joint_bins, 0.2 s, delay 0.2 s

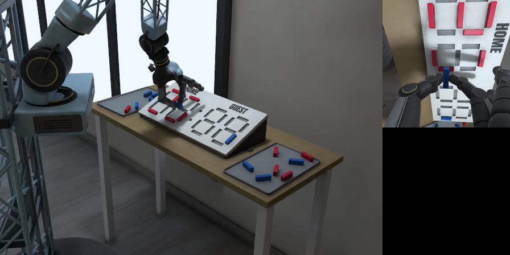R joints 3 35 46 138 79 -27 -83, 483 299 126, 31 15 -94, 79 51 34, 10, tips 0 -18 176, 30 110 168, 0 15 178, -30 111 168. Torso joints 524. Base. Camera 331 -1405 822, 11 90 -43, 99 -12 1

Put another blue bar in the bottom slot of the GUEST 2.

148 138 125 131 91 125 137 0 128 128 128 128 128 128 128 128 128 128 128 128 128 128 128 128
